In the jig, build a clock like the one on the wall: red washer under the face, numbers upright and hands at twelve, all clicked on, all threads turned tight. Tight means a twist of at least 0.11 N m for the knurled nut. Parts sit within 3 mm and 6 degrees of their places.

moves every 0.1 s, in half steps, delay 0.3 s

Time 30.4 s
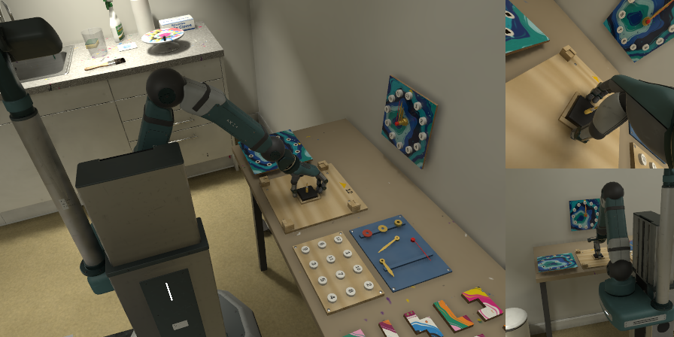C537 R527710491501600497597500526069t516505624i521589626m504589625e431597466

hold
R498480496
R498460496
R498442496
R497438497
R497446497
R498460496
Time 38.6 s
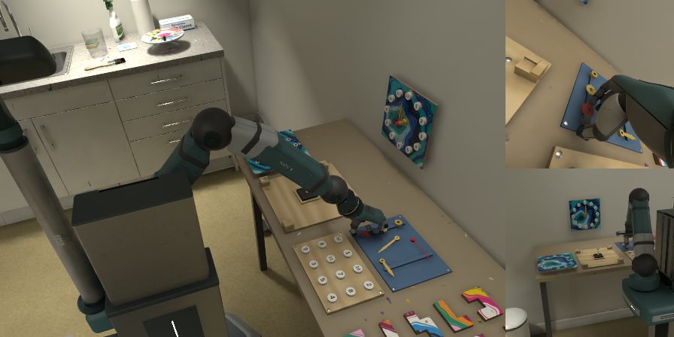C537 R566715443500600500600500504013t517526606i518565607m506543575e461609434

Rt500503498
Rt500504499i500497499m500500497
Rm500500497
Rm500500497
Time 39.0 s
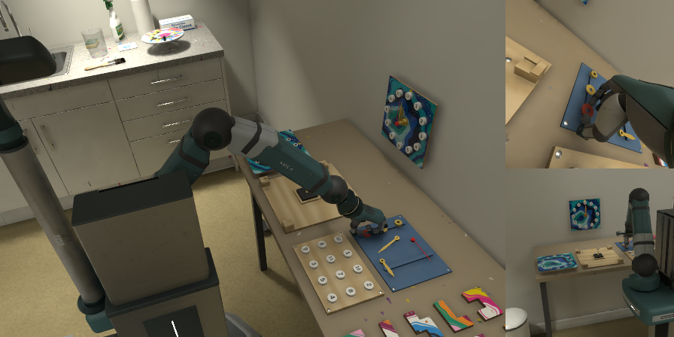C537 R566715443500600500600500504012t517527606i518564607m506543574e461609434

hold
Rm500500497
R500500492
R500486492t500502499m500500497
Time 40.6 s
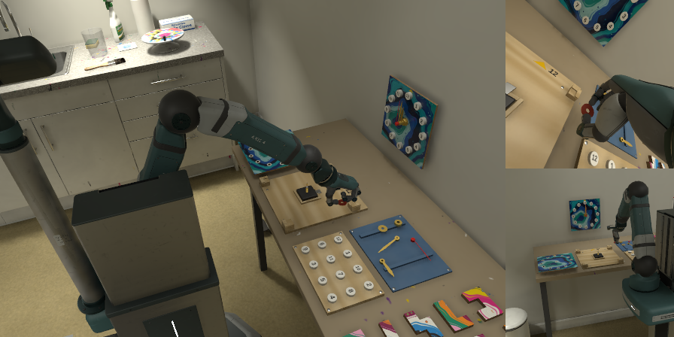C537 R549700464501600499598500521012t517527606i518564608m506544569e444599438

R431502583500480500500
R443502570499482501500
R457502552499488501500
R474502531501494501500
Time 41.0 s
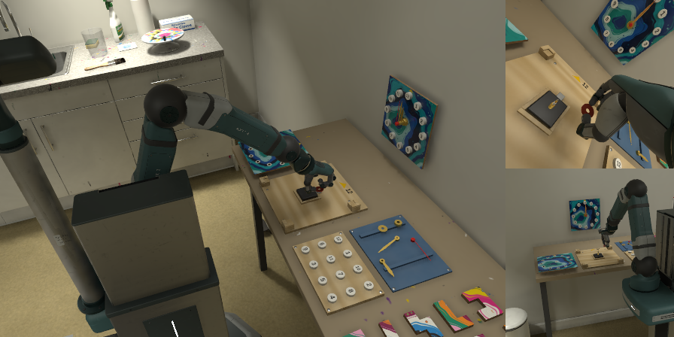C537 R534700481501600499593499536012t517527606i518564608m506544570e436596440

hold
R493500507
hold
hold
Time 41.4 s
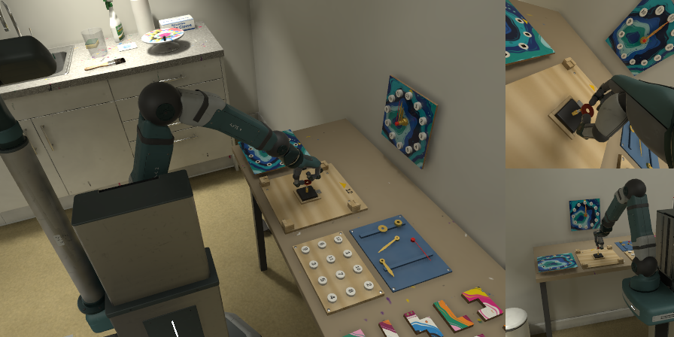C537 R527700489500600499590500543012t517527606i518564608m506544570e432595442

hold
R496500504
R495500509
R495500512
hold
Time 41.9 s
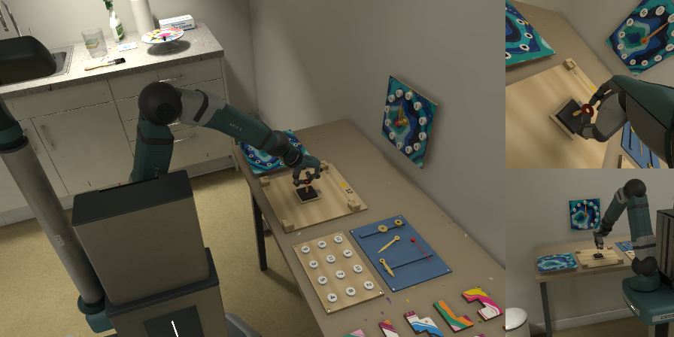C537 R527700490500600500590500543012t517527606i518564608m506544570e432595442

hold
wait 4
R496512504
R496524504
R497532503
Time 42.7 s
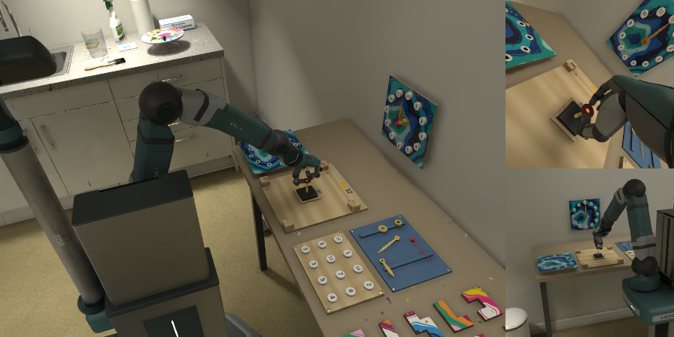C537 R527700491500600500590500543012t517527606i518564608m506544570e432595442

R496534502
R494534503
R496532504
R496526504
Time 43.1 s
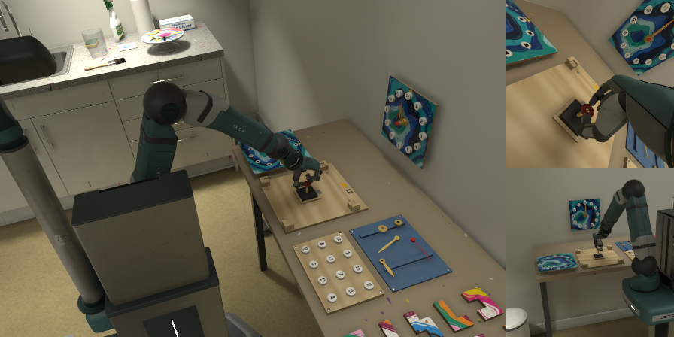C537 R527704491500600500590500543012t517527606i518564608m506544570e435596443

R494518503
R494510503
hold
hold
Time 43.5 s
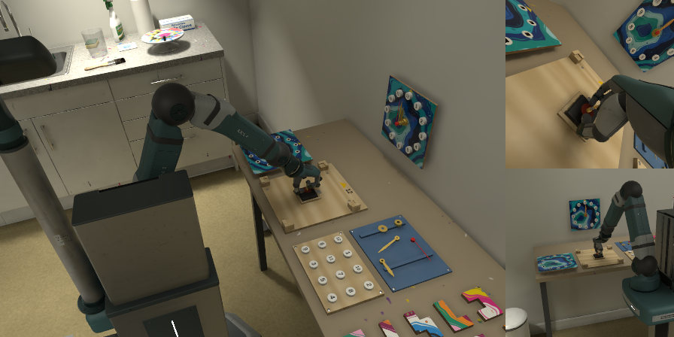C537 R527711491500600500590500543012t517527606i518564608m506544570e439598445

hold
Ri500499500
Rt500499500i500501500
Rt500496500i500503500
Rt499494501i499506500
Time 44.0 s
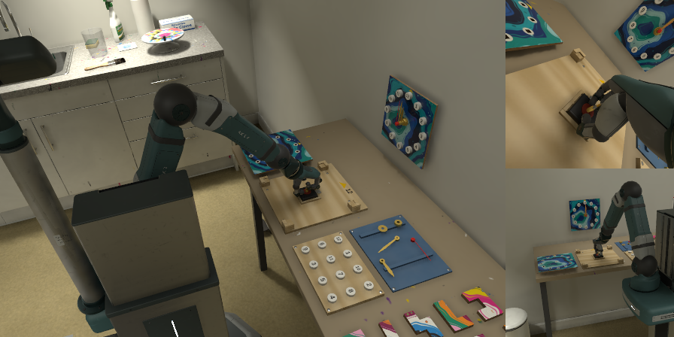C537 R527712491500600500590500543012t517527606i518564607m506544570e440598445

Rt499495500i499508500m500500502
Ri498508500m500500503
Ri499506500m500500504
Ri499504500
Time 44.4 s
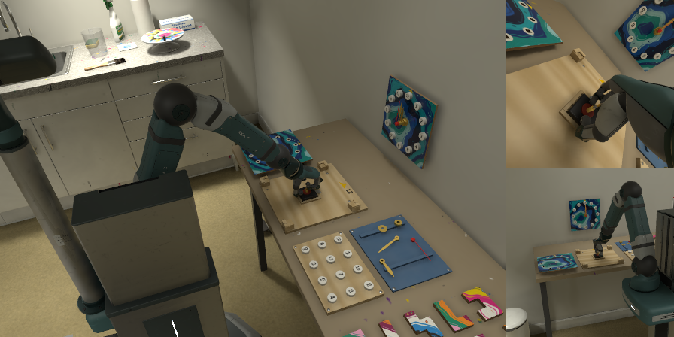C537 R527712491500600500590500543018t517523607i518568607m506544570e440598445

hold
R496498504
R496488504
R494476503i500499500
R494460503i500498500
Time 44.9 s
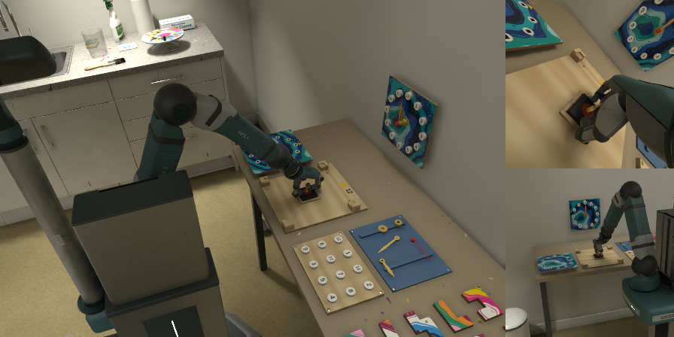C537 R527712491500600500590500543023t516521606i516575607m506544574e440598445

R497448503
R497448503
R494460503
R494478503
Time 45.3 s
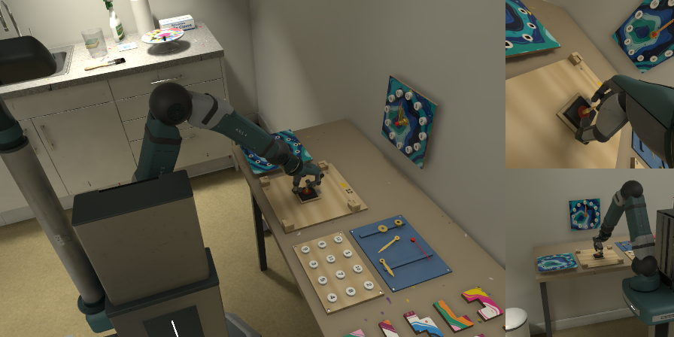C537 R527707491500600500590500543023t516521606i516574607m506544574e437597444

hold
hold
hold
Rt500500501i500501502m500500501
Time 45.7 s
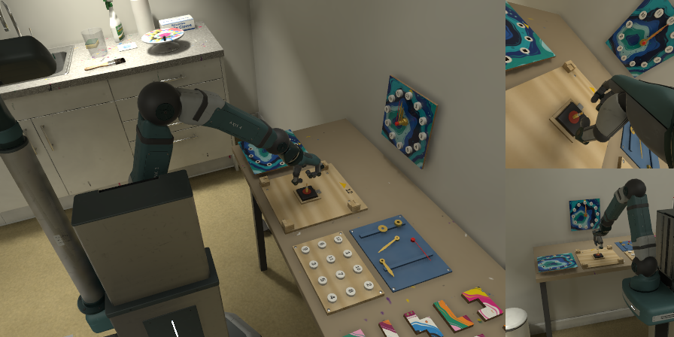C537 R527699491500600500590500543023t516521606i516573607m506544574e432595442

Rt501495509i500507511m499500512
Rt502484516i501519517m498513534
Rt500473516i503526515m498543548
Rt499473509i504521507m499558539
Ri504510501m500545519
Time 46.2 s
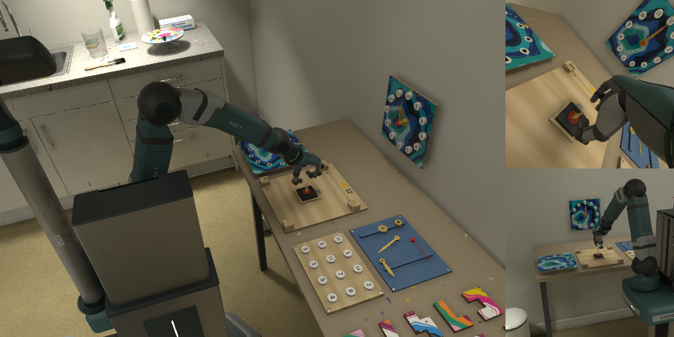C537 R527698491500600500590500543027t517519611i516578614m506543580e432595442

Rt498491499i503505499m500525502
Rm500512499
hold
hold
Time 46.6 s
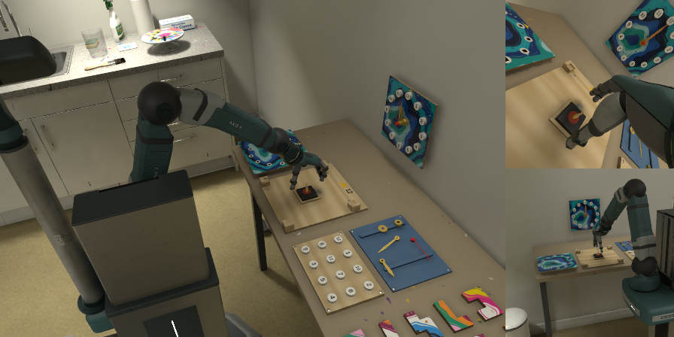C537 R527698491500600500590500543095t516490624i520603625m504597626e432595442

R499474499503502491500t500514502i500486501m500488500
R503446491508504483500t500516502i500485501m500488500
R507420484512504476500i500487500m500489500
R509406481513506471500i500490500m500488500
